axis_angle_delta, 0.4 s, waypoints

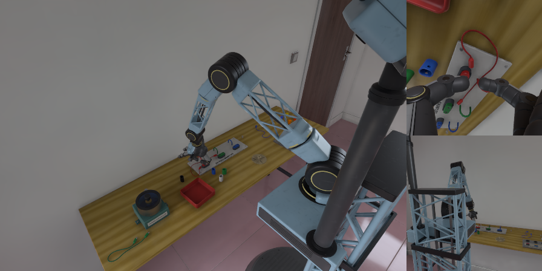R 730 99 68, 17 -16 -97, 92 38 10, 14, tips 0 -20 158, 30 124 157, 0 17 160, -30 125 157. Base. Camera -171 717 1051, 65 -48 -59, -62 -79 -5

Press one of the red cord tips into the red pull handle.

position: -0.2 0.1 -0.9; rotation: -0.82 -0.57 -0.02 5.7; gripper: 1.3; thumb: 0.0 0.0 0.0; index: 0.0 0.0 0.0; middle: 0.0 0.0 0.0; ring: 0.0 0.0 0.0
base: 0.0 0.0 0.0
